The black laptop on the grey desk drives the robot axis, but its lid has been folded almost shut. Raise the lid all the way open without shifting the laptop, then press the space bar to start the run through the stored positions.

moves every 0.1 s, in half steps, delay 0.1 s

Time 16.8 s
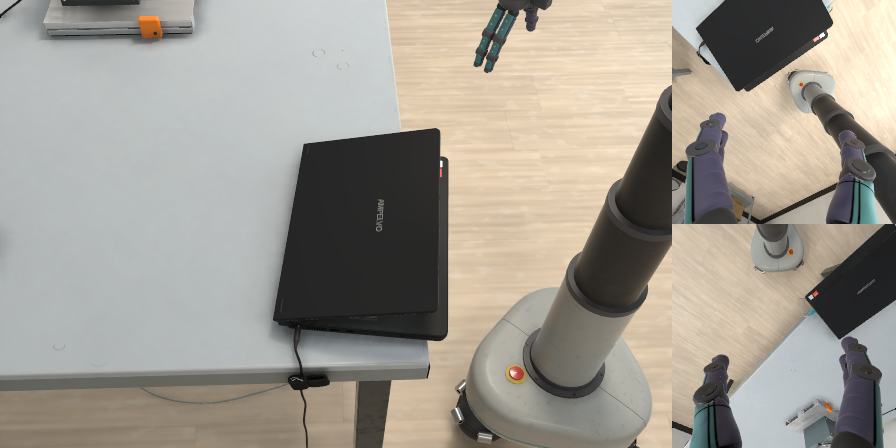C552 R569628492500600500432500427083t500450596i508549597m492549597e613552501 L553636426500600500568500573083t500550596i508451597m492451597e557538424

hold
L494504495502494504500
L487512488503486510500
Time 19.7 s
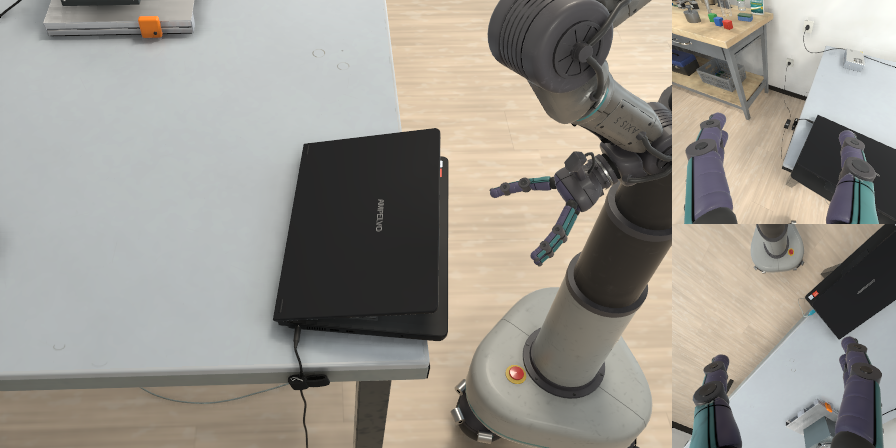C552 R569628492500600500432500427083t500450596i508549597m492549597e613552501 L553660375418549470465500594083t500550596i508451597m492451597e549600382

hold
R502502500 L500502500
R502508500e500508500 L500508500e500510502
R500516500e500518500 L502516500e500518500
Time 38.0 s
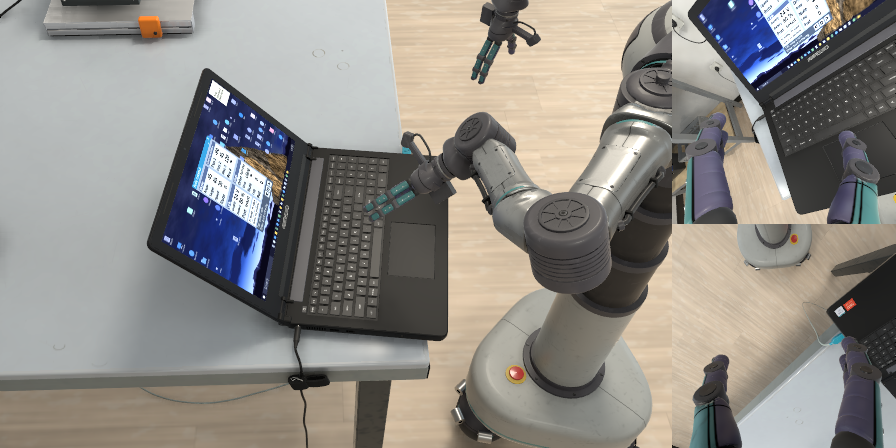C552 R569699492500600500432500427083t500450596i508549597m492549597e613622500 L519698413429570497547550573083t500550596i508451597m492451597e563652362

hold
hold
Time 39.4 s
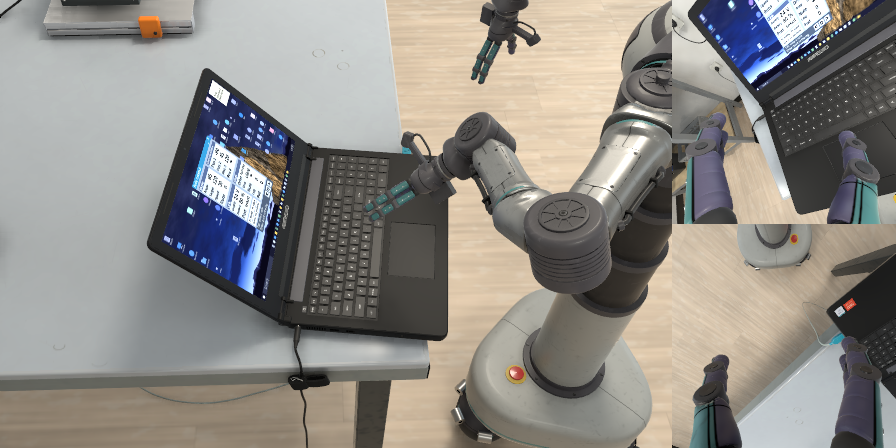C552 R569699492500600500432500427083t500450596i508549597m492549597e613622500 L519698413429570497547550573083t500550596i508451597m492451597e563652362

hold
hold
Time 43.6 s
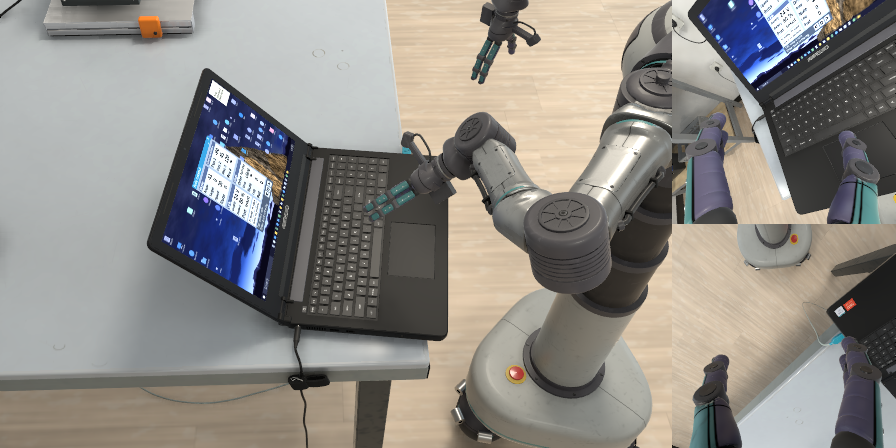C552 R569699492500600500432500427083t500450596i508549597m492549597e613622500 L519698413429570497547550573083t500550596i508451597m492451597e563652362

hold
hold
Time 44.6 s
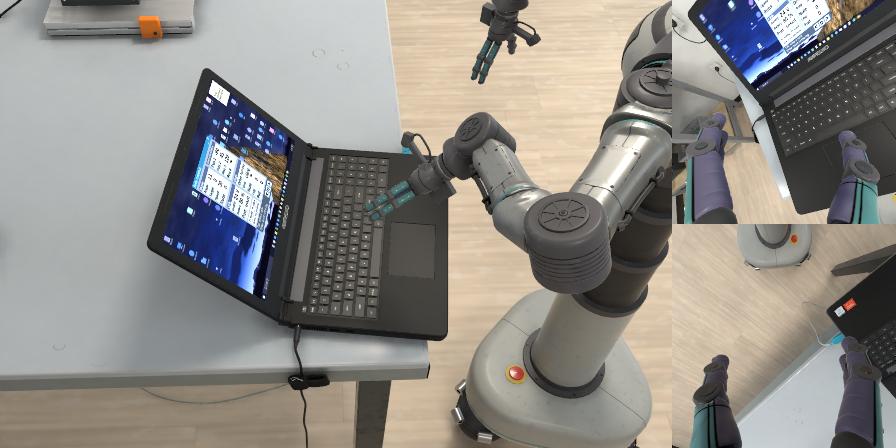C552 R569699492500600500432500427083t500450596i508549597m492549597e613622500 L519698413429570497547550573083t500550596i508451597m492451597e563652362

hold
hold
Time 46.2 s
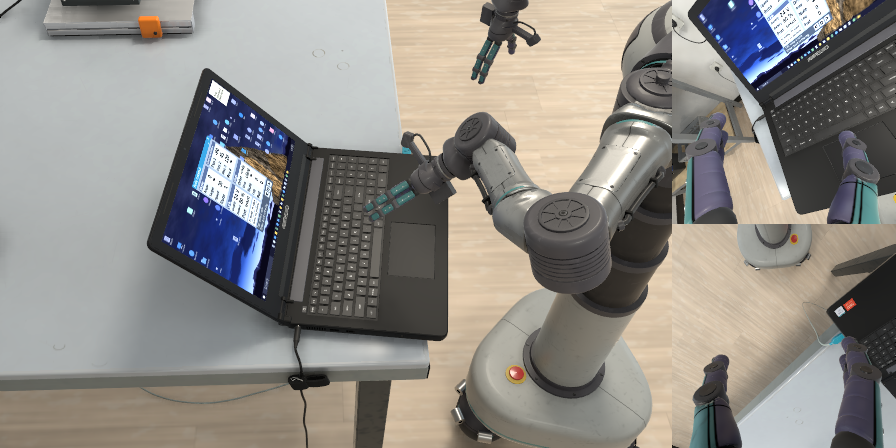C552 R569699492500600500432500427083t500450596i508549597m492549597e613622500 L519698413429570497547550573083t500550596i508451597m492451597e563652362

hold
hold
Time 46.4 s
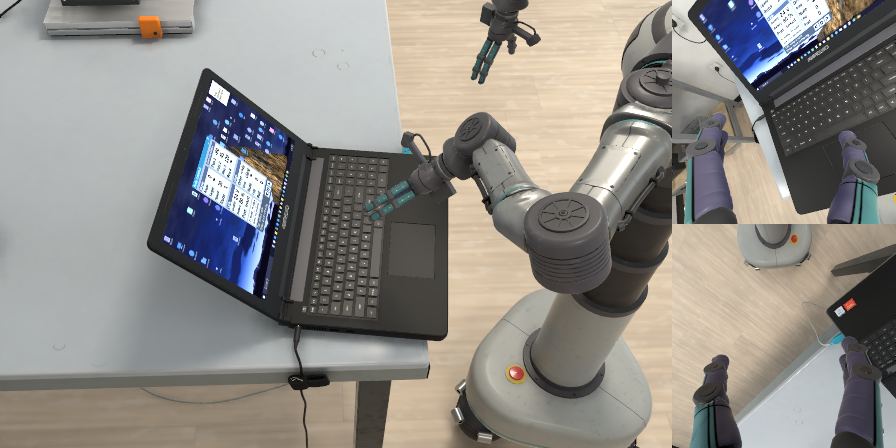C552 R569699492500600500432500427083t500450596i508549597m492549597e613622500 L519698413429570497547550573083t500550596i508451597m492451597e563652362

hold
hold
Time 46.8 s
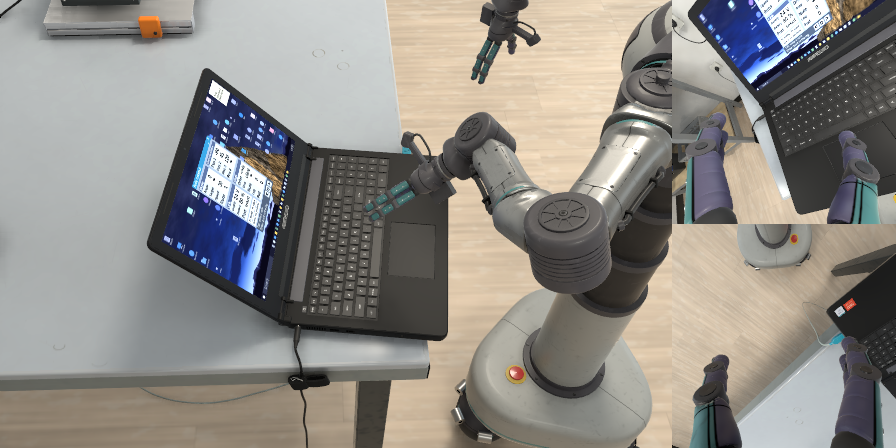C552 R569699492500600500432500427083t500450596i508549597m492549597e613622500 L519698413429570497547550573083t500550596i508451597m492451597e563652362

hold
hold
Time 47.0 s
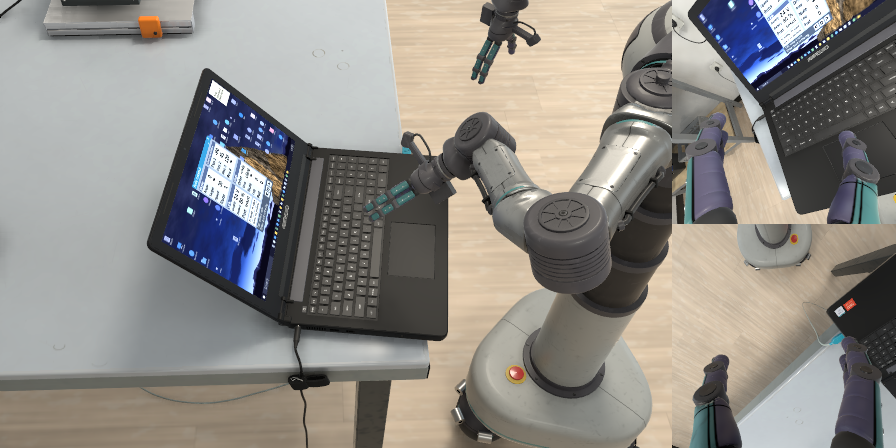C552 R569699492500600500432500427083t500450596i508549597m492549597e613622500 L519698413429570497547550573083t500550596i508451597m492451597e563652362

hold
hold
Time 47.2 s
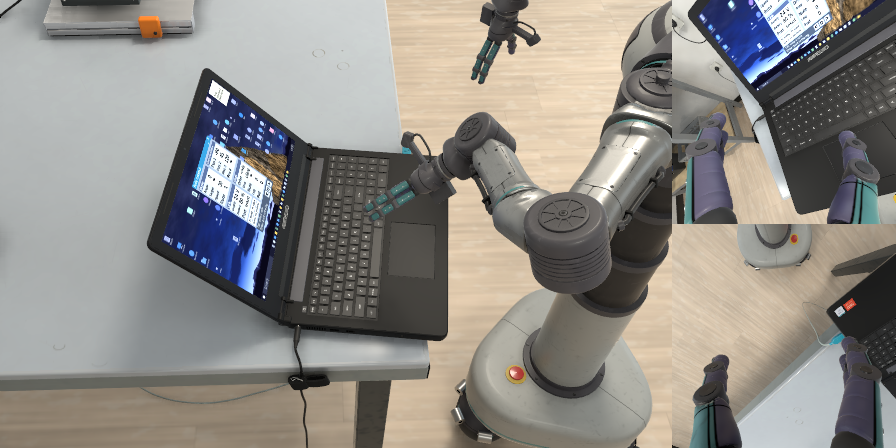C552 R569699492500600500432500427083t500450596i508549597m492549597e613622500 L519698413429570497547550573083t500550596i508451597m492451597e563652362

hold
hold
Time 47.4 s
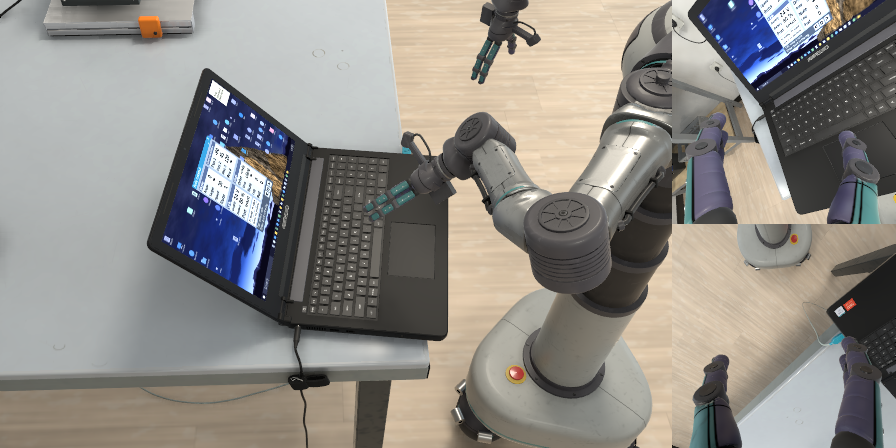C552 R569699492500600500432500427083t500450596i508549597m492549597e613622500 L519698413429570497547550573083t500550596i508451597m492451597e563652362

hold
hold
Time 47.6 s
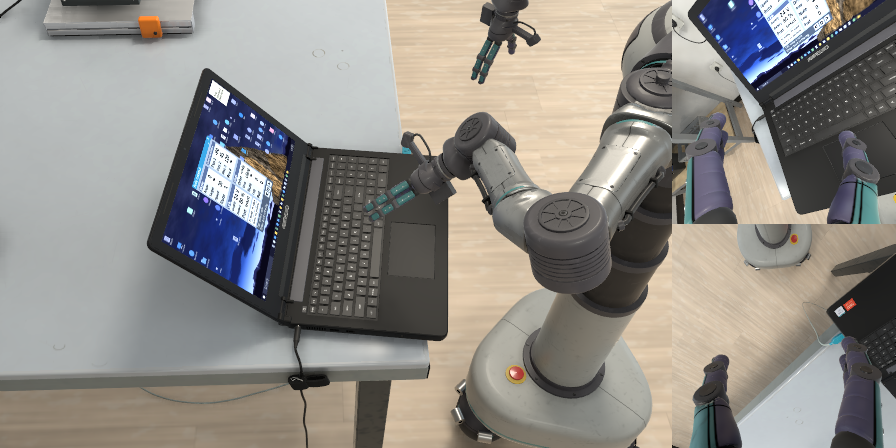C552 R569699492500600500432500427083t500450596i508549597m492549597e613622500 L519698413429570497547550573083t500550596i508451597m492451597e563652362

hold
hold
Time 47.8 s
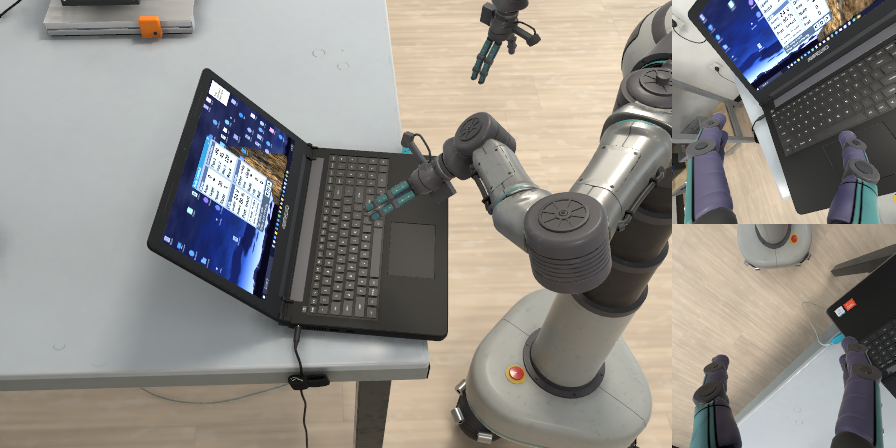C552 R569699492500600500432500427083t500450596i508549597m492549597e613622500 L519698413429570497547550573083t500550596i508451597m492451597e563652362

hold
hold
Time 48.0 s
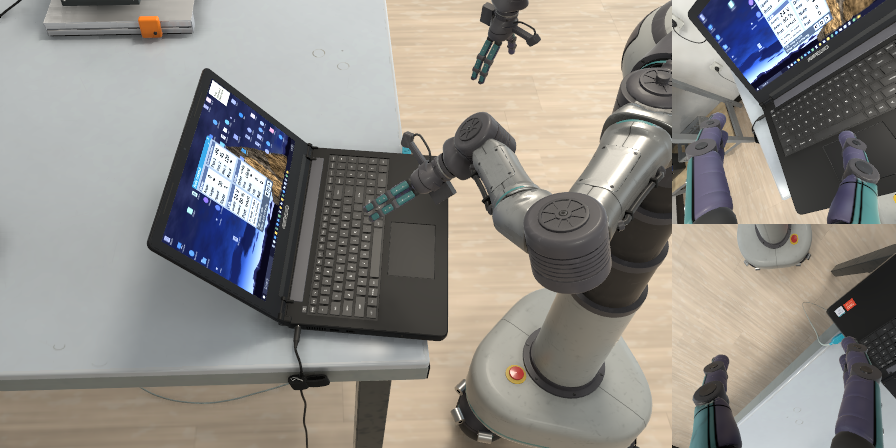C552 R569699492500600500432500427083t500450596i508549597m492549597e613622500 L519698413429570497547550573083t500550596i508451597m492451597e563652362

hold
hold
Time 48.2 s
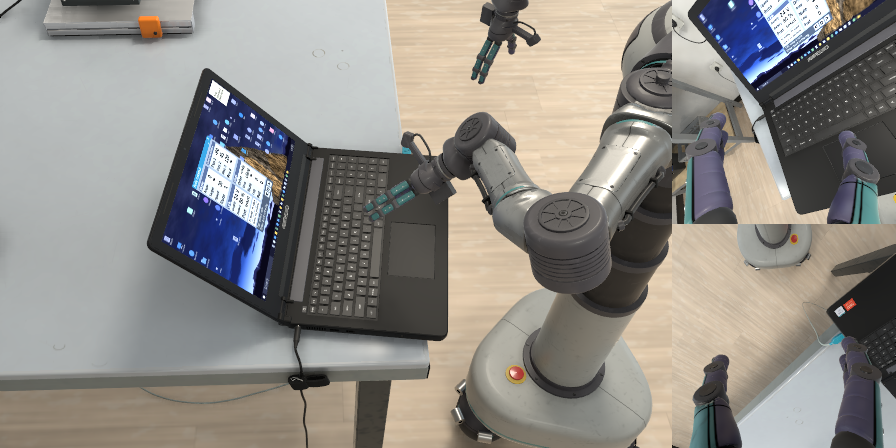C552 R569699492500600500432500427083t500450596i508549597m492549597e613622500 L519698413429570497547550573083t500550596i508451597m492451597e563652362

hold
hold
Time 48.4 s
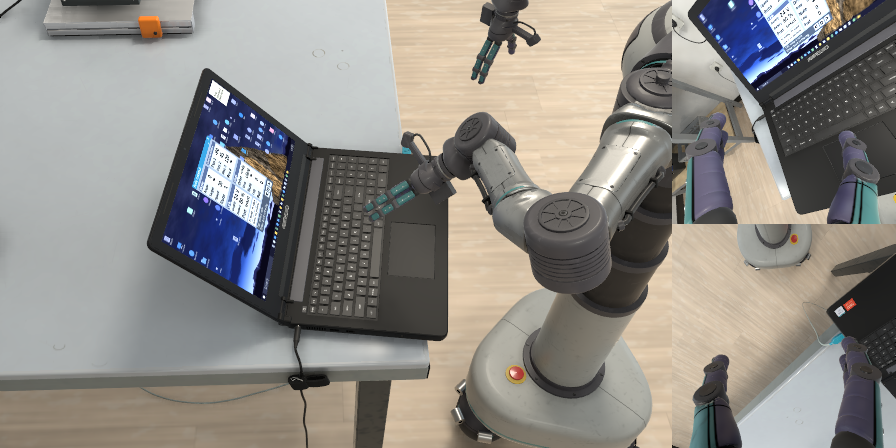C552 R569699492500600500432500427083t500450596i508549597m492549597e613622500 L519698413429570497547550573083t500550596i508451597m492451597e563652362

hold
hold
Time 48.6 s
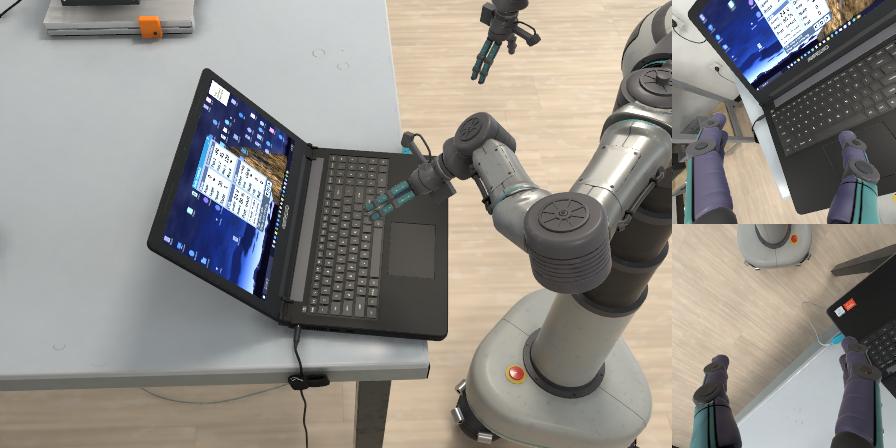C552 R569699492500600500432500427083t500450596i508549597m492549597e613622500 L519698413429570497547550573083t500550596i508451597m492451597e563652362

hold
hold
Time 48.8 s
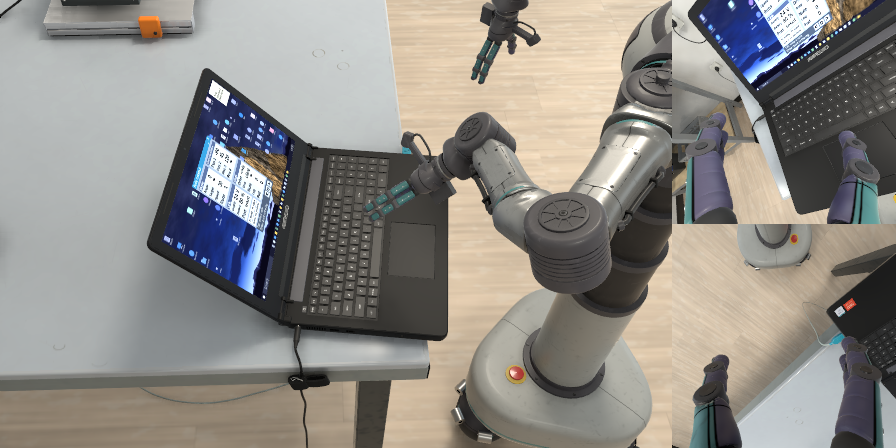C552 R569699492500600500432500427083t500450596i508549597m492549597e613622500 L519698413429570497547550573083t500550596i508451597m492451597e563652362

hold
hold
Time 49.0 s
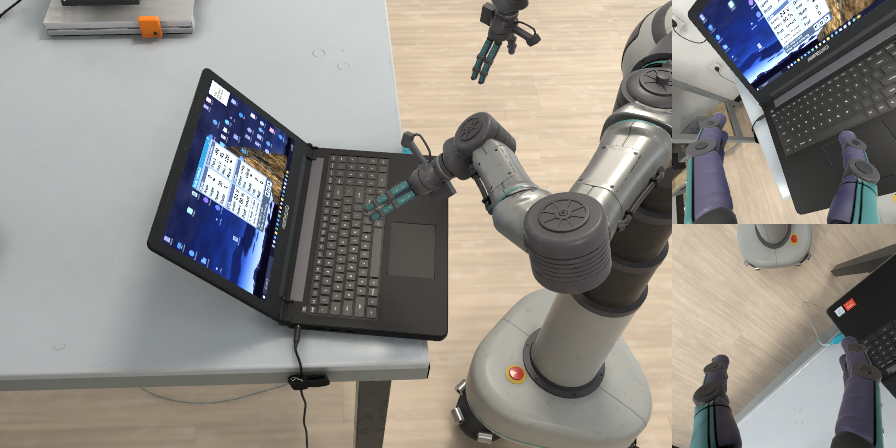C552 R569699492500600500432500427083t500450596i508549597m492549597e613622500 L519698413429570497547550573083t500550596i508451597m492451597e563652362

hold
hold
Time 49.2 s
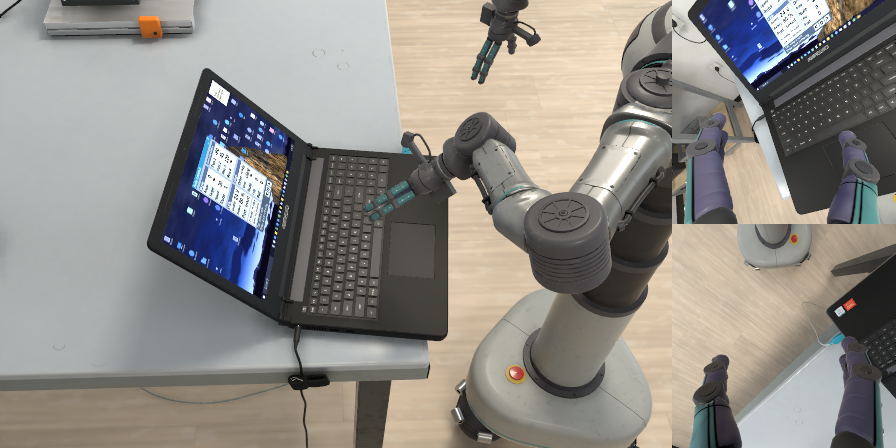C552 R569699492500600500432500427083t500450596i508549597m492549597e613622500 L519698413429570497547550573083t500550596i508451597m492451597e563652362

hold
hold
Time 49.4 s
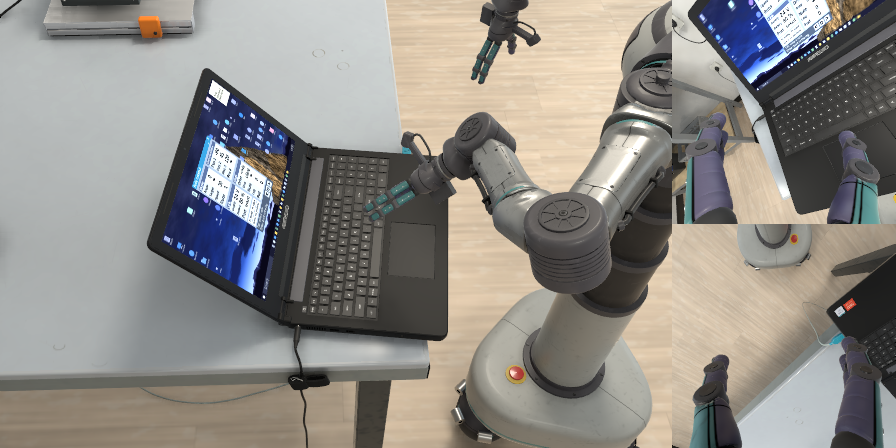C552 R569699492500600500432500427083t500450596i508549597m492549597e613622500 L519698413429570497547550573083t500550596i508451597m492451597e563652362

hold
hold
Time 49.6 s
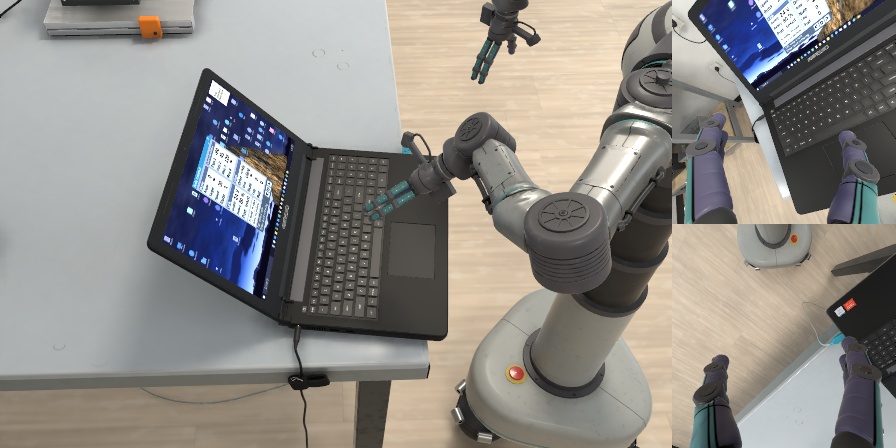C552 R569699492500600500432500427083t500450596i508549597m492549597e613622500 L519698413429570497547550573083t500550596i508451597m492451597e563652362

hold
hold
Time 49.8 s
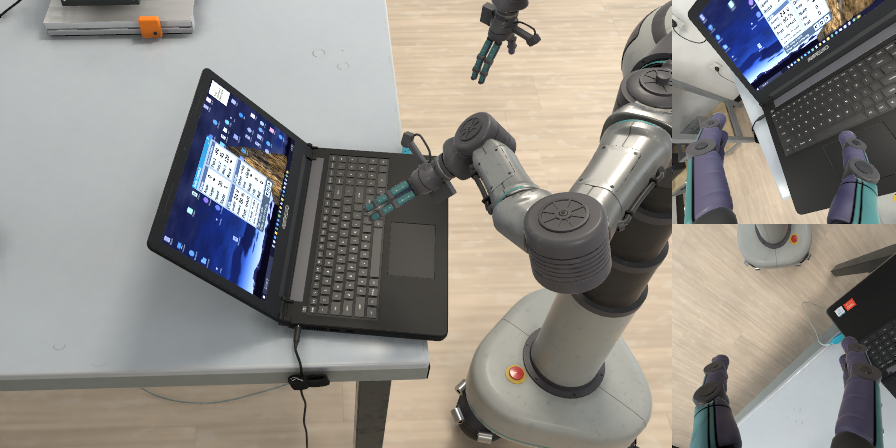C552 R569699492500600500432500427083t500450596i508549597m492549597e613622500 L519698413429570497547550573083t500550596i508451597m492451597e563652362

hold
hold
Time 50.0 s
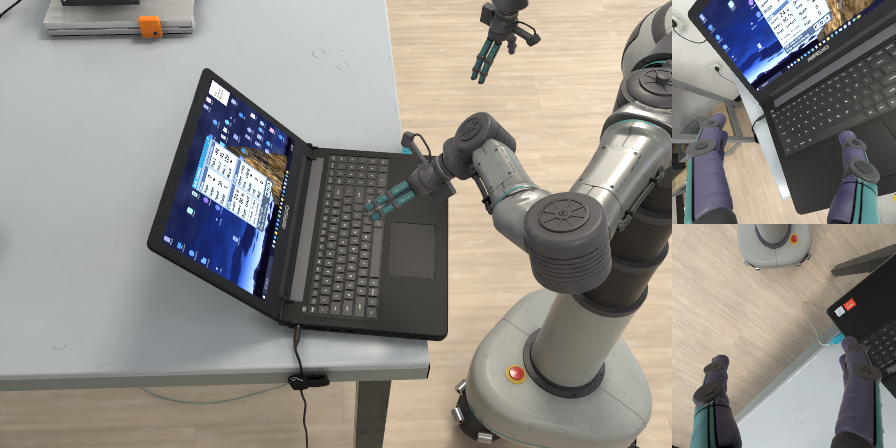C552 R569699492500600500432500427083t500450596i508549597m492549597e613622500 L519698413429570497547550573083t500550596i508451597m492451597e563652362

hold
hold
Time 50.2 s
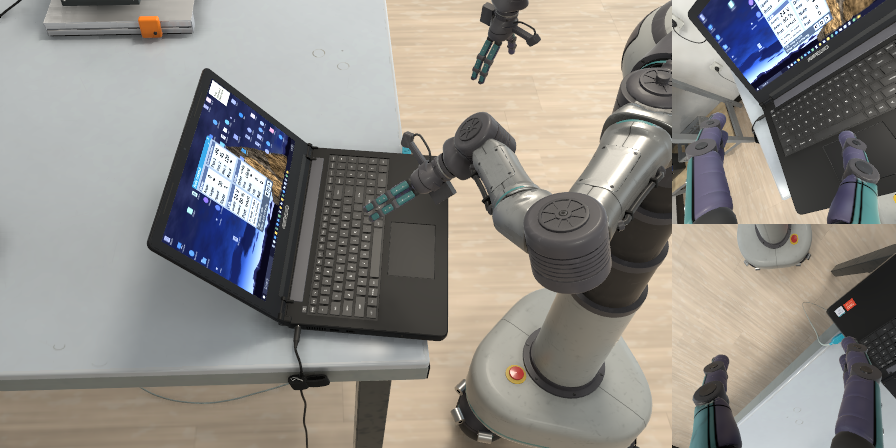C552 R569699492500600500432500427083t500450596i508549597m492549597e613622500 L519698413429570497547550573083t500550596i508451597m492451597e563652362

hold
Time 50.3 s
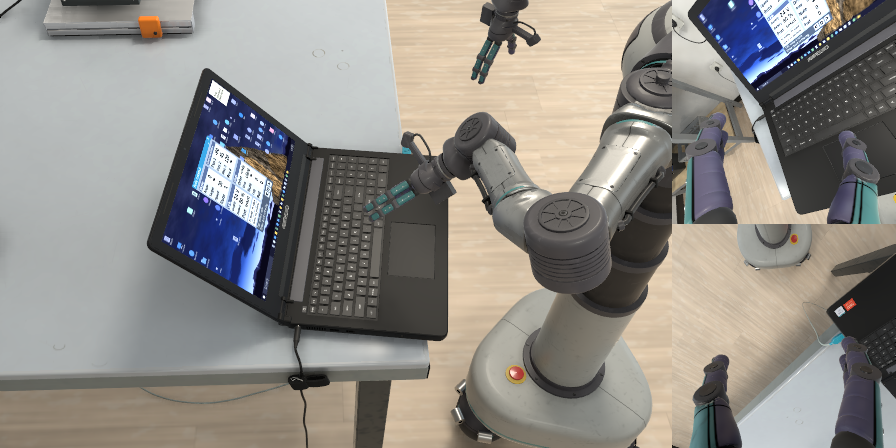C552 R569699492500600500432500427083t500450596i508549597m492549597e613622500 L519698413429570497547550573083t500550596i508451597m492451597e563652362

hold
hold
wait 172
done
